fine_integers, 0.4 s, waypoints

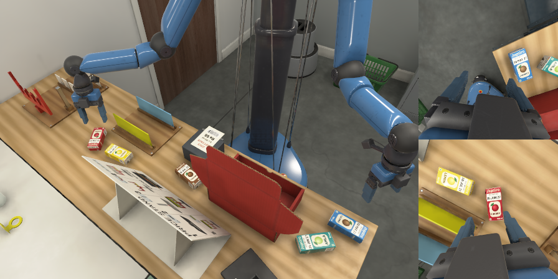R 399 -644 113, 20 6 -98, 28 -96 0, 67. L 522 390 118, 8 8 -99, 53 -85 -3, 88. Base. Camera 1066 53 905, -62 -21 -76, -25 97 -7
39866,-64362,11270,-30608,-4362,-3245,6680,52190,39010,11783,-29620,-8384,-1487,8793,0,0,0

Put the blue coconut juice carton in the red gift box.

39838,-64603,11165,-30657,-4375,-3227,6680,57104,33274,11402,-27328,-13283,-2332,8343,3,1,0
